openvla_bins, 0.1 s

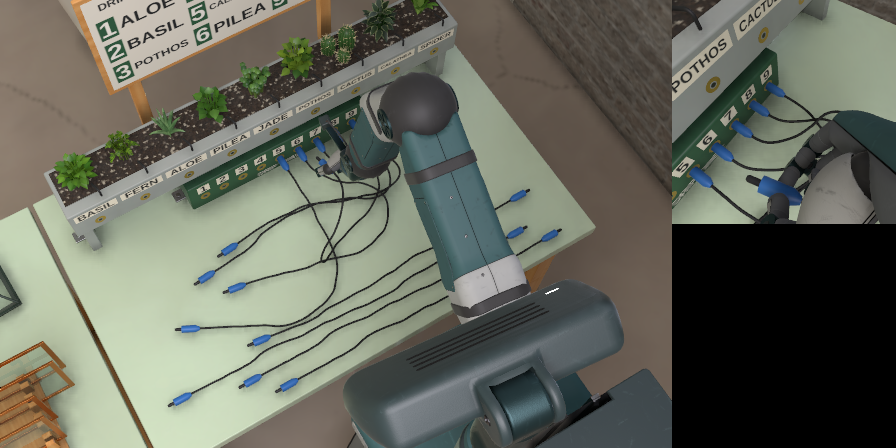R -20 -101 1752, -66 29 69, 62 -31 72, 1, tips 19 34 106, 19 57 108, 6 44 63. Base. Camera 1684, -1 -42 -91

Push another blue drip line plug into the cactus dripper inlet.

143 115 136 127 133 139 0 128 128 128 128 128 128 128 128 128 128 128 128
